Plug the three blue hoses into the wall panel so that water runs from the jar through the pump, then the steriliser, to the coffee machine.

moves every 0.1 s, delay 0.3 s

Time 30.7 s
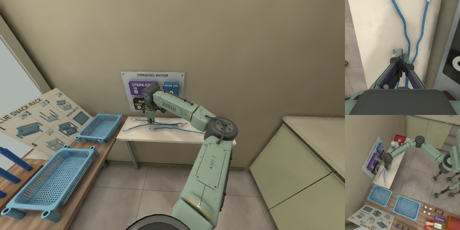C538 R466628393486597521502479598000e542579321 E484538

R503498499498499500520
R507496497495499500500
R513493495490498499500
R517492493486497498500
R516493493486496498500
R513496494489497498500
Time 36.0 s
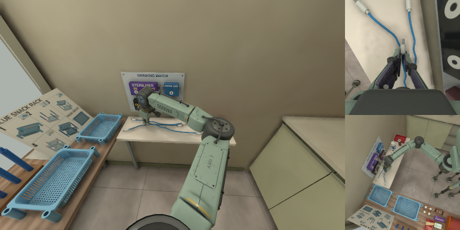C538 R458628395485594532537476590008e540580323 E484538

R480495505504517508500e487501507
R480494504502517508500e485499508
R481494504500518508500e483499508
R482494503499518508500e482501508
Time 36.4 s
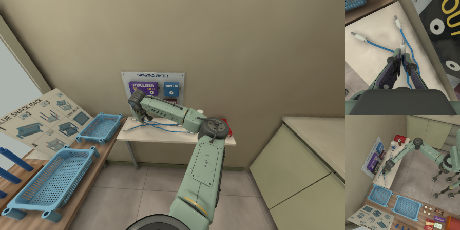C538 R448626397485588546563473573008e535582325 E484538

R482492502497517507500e479499509
R484490500494517507500
R486488498492517506500
R490487497491517505500
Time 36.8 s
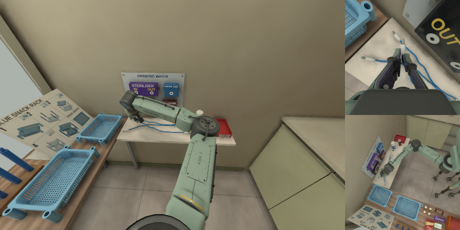C538 R441625399487586549580480557008e530582328 E484538

R495485496490516504500
R500484494489516503500e486488503
R506486493489515502500
R510486493488515501500
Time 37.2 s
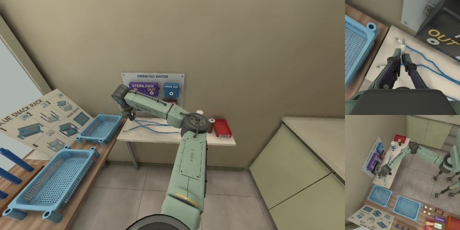C538 R436621398491590543593492537008e520581331 E484538

R513488494487515501500
R512491495489513500500
hold
R501499500
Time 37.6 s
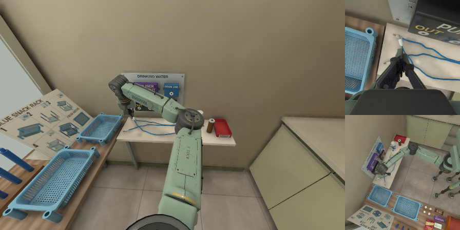C538 R438615396496596529599499516000e515577332 E484538

R500500500500500500500
hold
R500500500
hold
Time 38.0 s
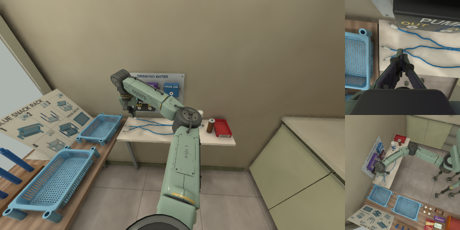C538 R441612394498598520600501505000e513575332 E484538

R500500500500500500520
R500501500501498500500
R501502500502496500500
R503504499505493501500
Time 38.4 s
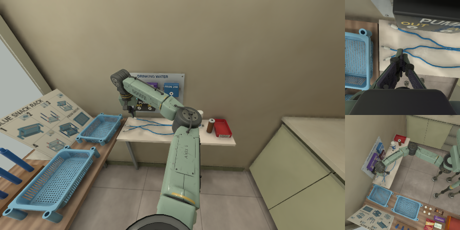C538 R441612394498598520600501505000e514575332 E484538

R505505499507489501500
R506507499509485501500
R505508499509484500500
R506509498508483499500
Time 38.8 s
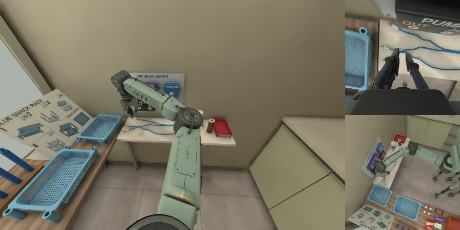C538 R441613394496597525599501512020e518577331 E484538

R506508498507483497500e520506493
R507508498505482496500e515504494
R506508498503482496500e512502496
R506509498500482495500e508502497
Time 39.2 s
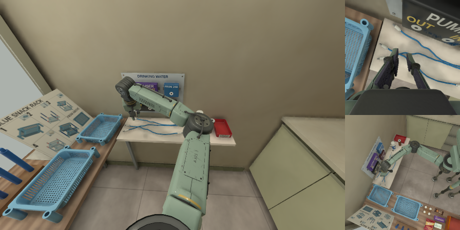C538 R443616394490594534595498532020e525581329 E484538

R506508497498482494500e504500499
R507508497495483494500e501500500
R507509497493484494500e498499502
R507509497492484493500
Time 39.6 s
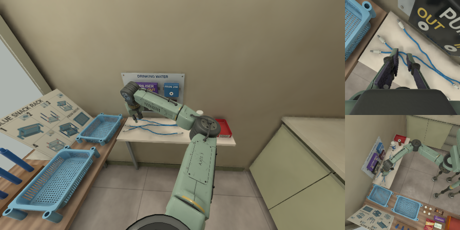C538 R446620393487593535583491555020e531582327 E484538

R506508497491484493500
R506508497490485494500
R506508496490486495500
R506509497491488496500
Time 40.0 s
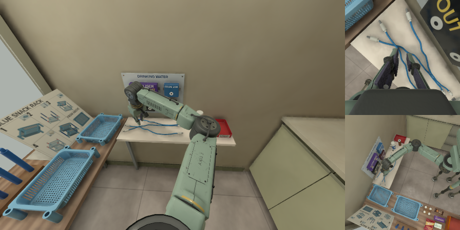C538 R449623391488596524566490574020e530582328 E484538

R504508498492490497500
R503507499495493498500
R501504499
R500502499499499499500
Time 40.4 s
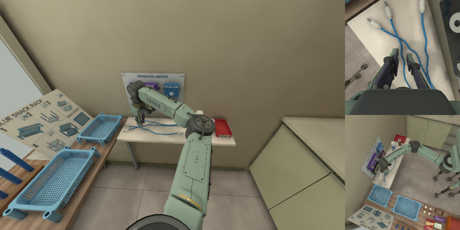C538 R451627390492599507548498588020e525582330 E484538

hold
hold
hold
R501509501
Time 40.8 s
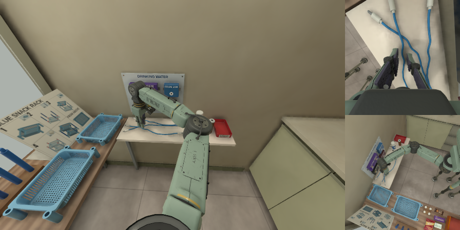C538 R452629390494600503544500590020e524583330 E484538

R501518501
R500520500e502509499
R498515501e500503500
R489507506501496500500
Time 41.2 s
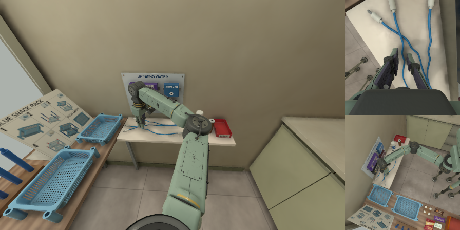C538 R452631390494600503544500590020e524585330 E484538

R481503511500491500500
R481500509500487500500
R487500505500484500500
R490500503501482500500
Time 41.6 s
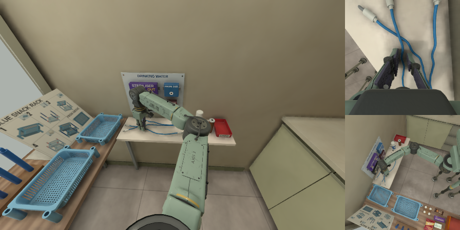C538 R450636391494600503542500591020e522585330 E484538

R489500502500483500500
R482500502500487500500
R476500502500493500500
R476500502501501500500e480495503
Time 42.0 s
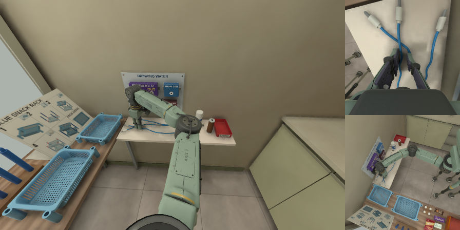C538 R444636394493600501522500598020e515585332 E484538

R478500502501508501500
R480500503500513501500
R481501504500514500500
R488500502500509500500
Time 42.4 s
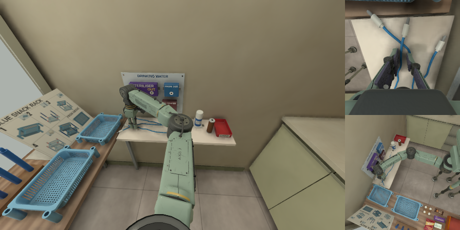C538 R436636394493600501511500599020e507584334 E484538

R495500501500504500500
hold
hold
hold
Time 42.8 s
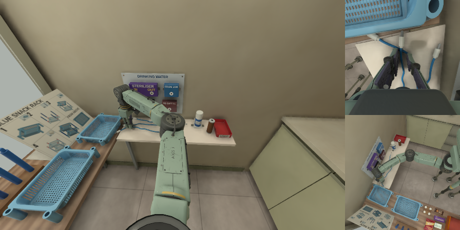C538 R429636395493600502527500596020e500584334 E484538

hold
hold
hold
hold
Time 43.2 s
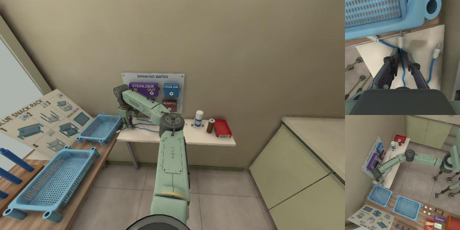C538 R429636396493600502528500596020e499584334 E484538

hold
hold
hold
R499501500
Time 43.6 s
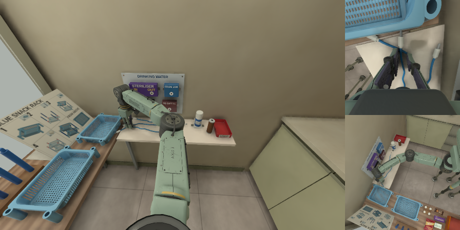C538 R429636396493600502528500596020e499584334 E484538

R497501500500501501500
R493501500499501502500
R490502500499501502500
R491502500499501501500
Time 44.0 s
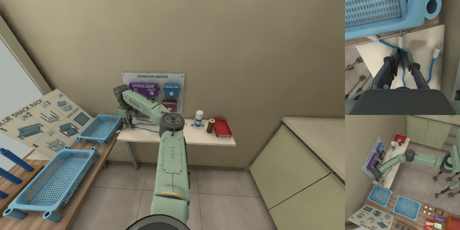C538 R428636396493600502528500596020e499584334 E484538

R494502500499501501500
hold
hold
R499502500500500501480
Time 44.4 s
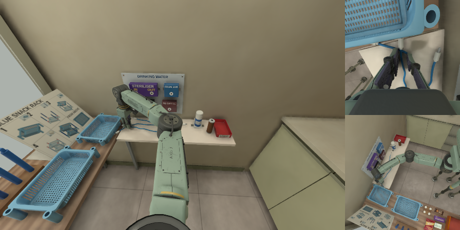C538 R425636396492600501529502596020e497584334 E484538

hold
hold
R499502499
hold
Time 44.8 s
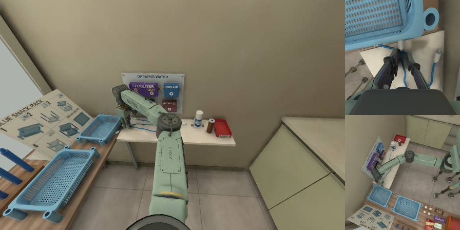C538 R425636396491600501530502595019e497585334 E484538

hold
hold
hold
hold
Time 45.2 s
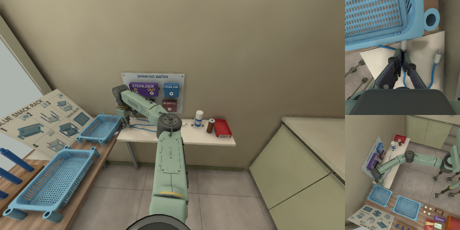C538 R425637396490600501530502595005e497585334 E484538

hold
R501500500
R502498499
R504494498
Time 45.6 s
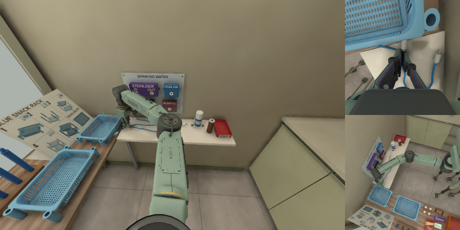C538 R425637396490600501530502595005e497585334 E484538

R506491498
R506491499
R503495499
R501498499
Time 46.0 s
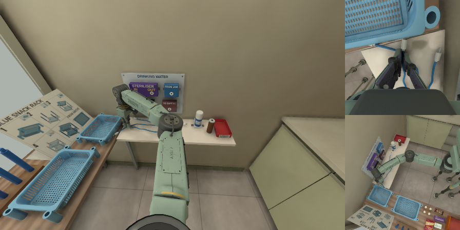C538 R426635395490600501530502595005e499584334 E484538

hold
hold
hold
R502500498500497499500
R505500494500494499500
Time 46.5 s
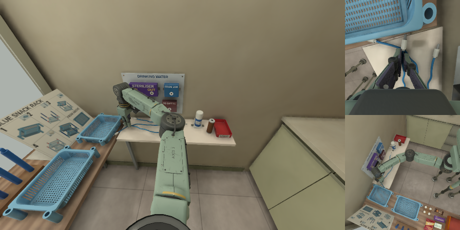C538 R427633395490600501530502595005e500583334 E484538

R510500489500489499500e516498499
R514500486501484498500
R516500484501482498500
R515501483500483498500
R513504486500486498500
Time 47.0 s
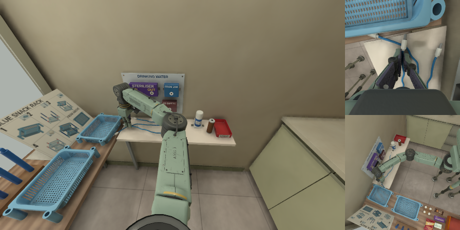C538 R430632392492600500519501598005e505582334 E484538

R508507491500490498500
R504507496500495499500
R501505499500498500515
R500503500
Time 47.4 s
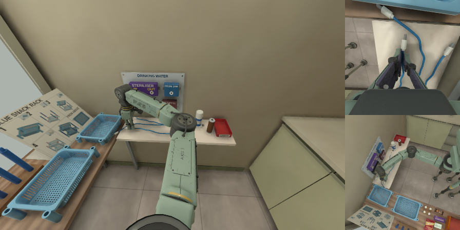C538 R435633386494600500498500600005e511583333 E484538

R500501500
hold
hold
hold
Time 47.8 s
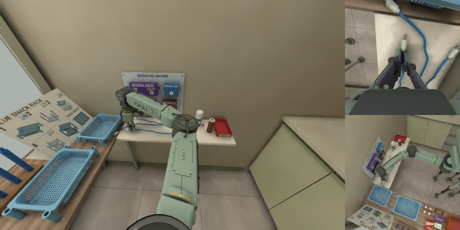C538 R436635385495600500493500600005e513584333 E484538

hold
hold
hold
hold
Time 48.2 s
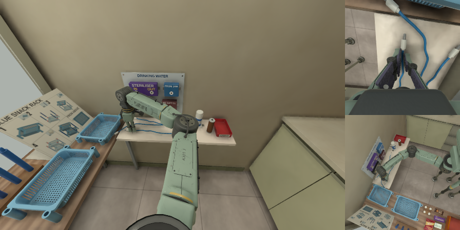C538 R436635385495600500493500600012e513584333 E484538

hold
hold
hold
hold
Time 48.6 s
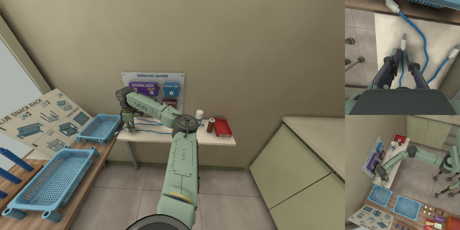C538 R436635385495600500493500600020e513584333 E484538

hold
R499501500500501499500
R497501500501503498500
R495502499501505497500
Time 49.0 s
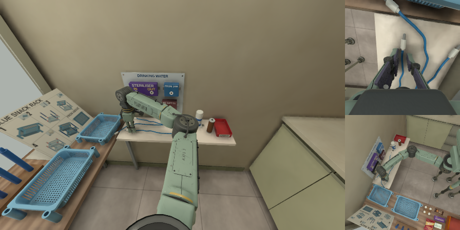C538 R436635385495600500493500600020e513584333 E484538

R494502499502506497500
R495502499502505498500
R496502499501504498500
R498501500
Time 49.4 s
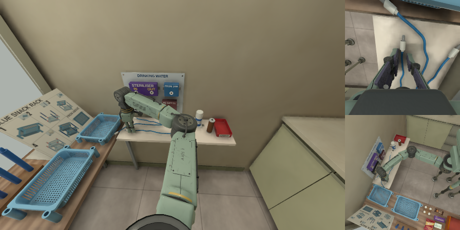C538 R435636385498600501498499600020e510584333 E484538

hold
hold
R500500500500500500480
hold
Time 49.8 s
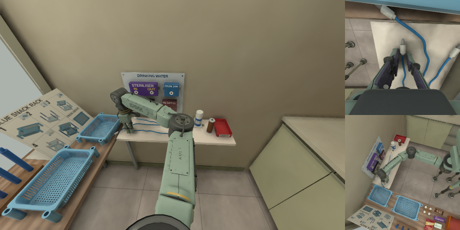C538 R434636384500600502503498600020e509584333 E484538

hold
hold
hold
hold
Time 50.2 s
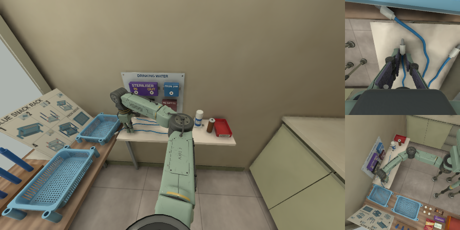C538 R433636385500600502503498600011e508584333 E484538

hold
hold
R500496500
R500492499
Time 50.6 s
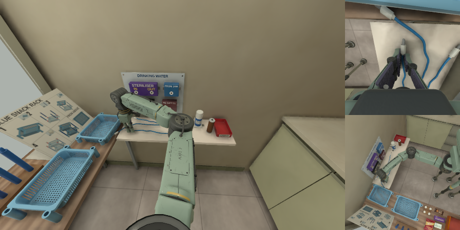C538 R433636385500600502503498600009e508584334 E484538

R500487500501501501500e503491500
R501484500502503501500
R502485502505506503500
R502490503508510504500
R503492504510513506500
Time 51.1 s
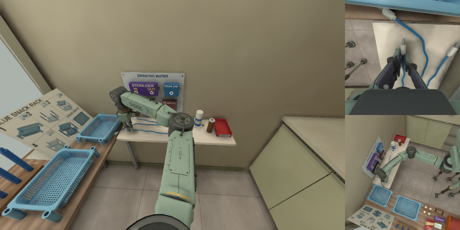C538 R433634384500600503503497600009e509582333 E484538

R503492504510514507500
R504492504510515508500
R503493504509515508500
R503493504509515508500e518500495
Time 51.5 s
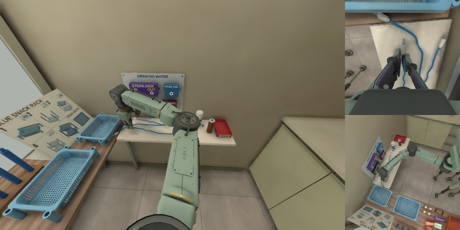C538 R435629386495599515519486597009e517581332 E484538

R504493504508516509500
R504492504507516509500
R504492504505516509500
R503492504503517509500
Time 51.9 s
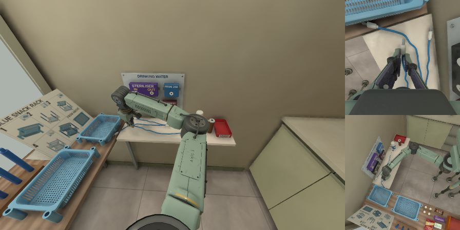C538 R436626387489595531542477588009e524582330 E484538

R504493504502517510500
R504493503500517509500e505503498
R504493504498518508500e503498499
R503493503495518507500e497499501
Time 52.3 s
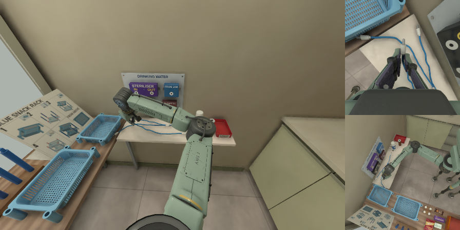C538 R437622389485590540565479573009e528585328 E484538

R504493503494518506500e495498502
R504492503492517504500e492495503
R504494503491517503500
R504492503490517502500
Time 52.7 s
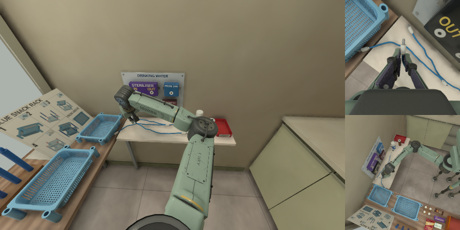C538 R439619390484590541581488557009e528584328 E484538

R505493502489517502500
R504493502489516501500
R504493503489516499500
R504492503489515498500
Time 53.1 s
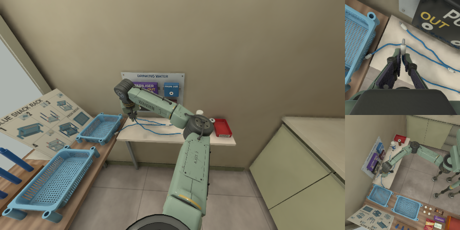C538 R441616392489594532593499536009e524582330 E484538

R504492503488515498500
R504494505490513498500
R503496506493510497500
R502497505496506498500
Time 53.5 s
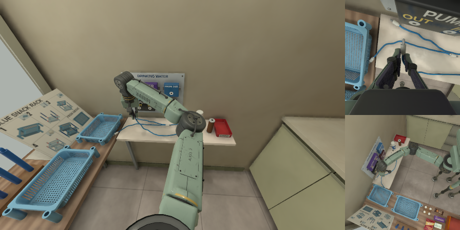C538 R442613393495598518599502514009e517579332 E484538

R500499503498503499500
R500500502
R500500501
hold
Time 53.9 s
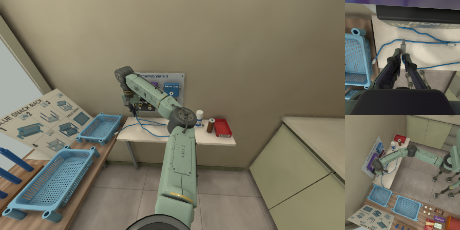C538 R444611395500600507600500499009e509576333 E484538

hold
hold
hold
hold
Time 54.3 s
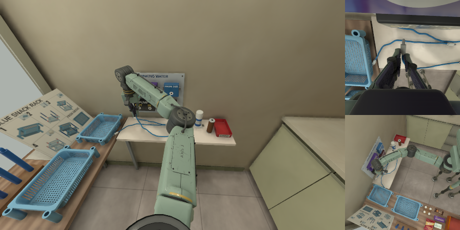C538 R444611395500600507600500498009e508576333 E484538

hold
hold
hold
R500501503
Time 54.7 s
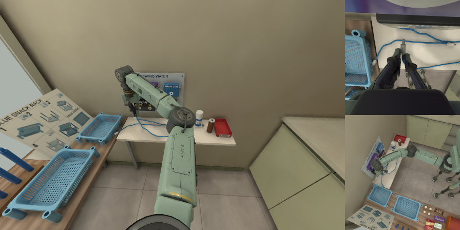C538 R444611395500600507600500498009e508576333 E484538

R500501506
R500501509
R500500510e493494501
R501500509
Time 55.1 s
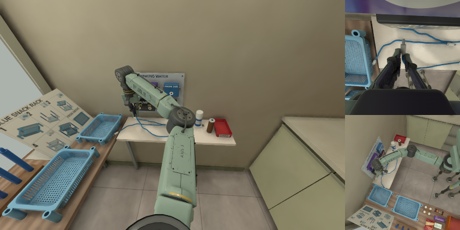C538 R444611396500600507600500498009e508576333 E484538

R501499508
R500500507
R500499507501500500500
R501499508507500500500
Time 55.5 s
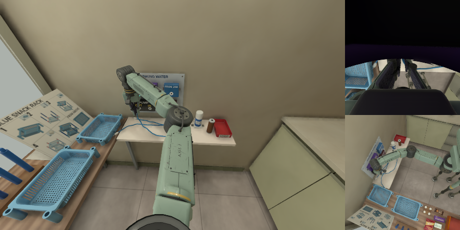C538 R444612399500600507600500498009e505575334 E484538

R502498511513500500500
R504498514513501500500
R506499517
R505500516505501500500
